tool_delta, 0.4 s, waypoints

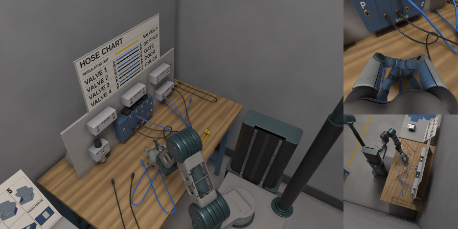R -88 1080 852, -32 59 74, 81 57 -10, 9, tips 0 -11 151, 6 0 149, 0 17 154, -19 0 155. Base. Camera 1146, 1 69 73, 100 -1 0

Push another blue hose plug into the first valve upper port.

R588402486521474475491t500511493i484500488m500472481r531500480 B500500500
